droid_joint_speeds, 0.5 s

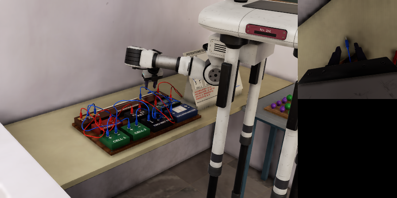R joints -27 95 106 103 103 59 -50, 759 -230 860, 27 -19 -94, -51 -86 2, 42. Torso joints 672. Base. Camera -393 1315 1676, 54 -72 -42, -79 -61 3

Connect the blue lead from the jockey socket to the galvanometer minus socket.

[0.05, -0.09, 0.08, -0.11, 0.09, -0.06, 0.01, 0.76, 0.000, 0.000, 0.000, 0.000]
